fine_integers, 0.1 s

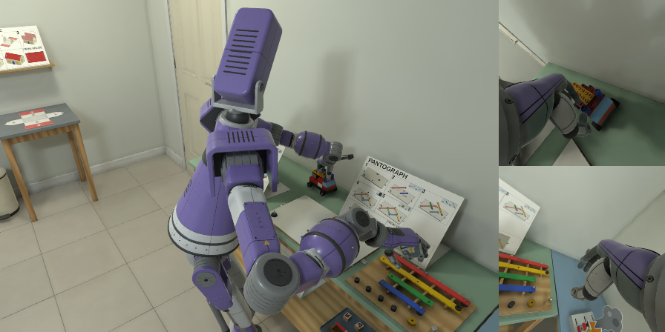R 458 -317 291, 40 -9 -91, 92 4 40, 42, tips 15 18 124, 24 75 125, 6 76 125, -10 40 66. L 480 457 89, 1 0 -100, 6 -100 0, 12, tips 18 -28 106, 17 -66 108, 7 -43 74, -10 -40 66. Base. Camera -37 -983 981, 9 87 -48, 99 -11 -1
45754,-31666,29086,19360,19729,3090,4228,1505,1802,12405,2386,7500,12542,619,7561,12491,-975,4027,6609,47967,45741,8883,31400,943,143,1187,1763,-2766,10639,1733,-6593,10786,664,-4314,7398,-987,-4016,6606,0,0,0

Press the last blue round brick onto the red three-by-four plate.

45749,-31668,29073,19361,19730,3086,4192,1457,1757,12405,2434,7477,12539,620,7556,12487,-974,4027,6617,48048,44675,8717,31175,931,103,1211,1754,-2741,10574,1713,-6587,10778,664,-4319,7414,-989,-4015,6616,-4,15,0
